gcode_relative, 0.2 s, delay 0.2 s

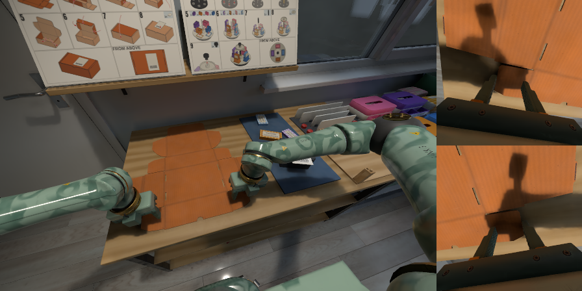R 392 -162 25, 0 9 -100, 0 -100 -9, 51. L 394 161 24, 1 -8 -100, 1 -100 8, 52. Base. Head -14 46. Camera 181 -20 528, 67 -17 -72, -25 -97 0

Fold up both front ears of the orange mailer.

T1 G91 G1 X0.0 Y9.2 Z17.0 A4.3 B0.0 C-0.3 S49.9
T2 G91 G1 X0.5 Y-9.4 Z17.7 A-4.5 B0.0 C0.0 S50.0
